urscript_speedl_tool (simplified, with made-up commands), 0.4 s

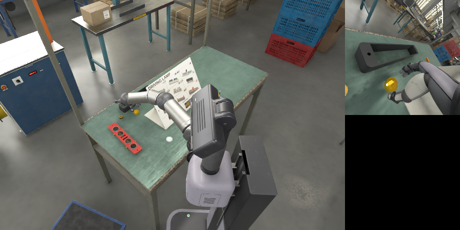R -233 1071 1045, 0 100 0, 34 0 94, 53, tips 13 6 105, 20 72 105, 5 72 105, -8 34 55. Base. Camera 1915, 1 74 68, 100 -1 0

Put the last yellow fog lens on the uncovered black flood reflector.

speedl(in_tool([-0.002, 0.001, 0.016, 0.00, 0.00, 0.00]), a=5)
rq_move(86)
set_thumb([0.000, 0.000, 0.000])
set_index([0.000, 0.000, 0.000])
set_middle([0.000, 0.000, 0.000])
set_ring([0.000, 0.000, 0.000])
set_base([0.000, 0.000, 0.000])
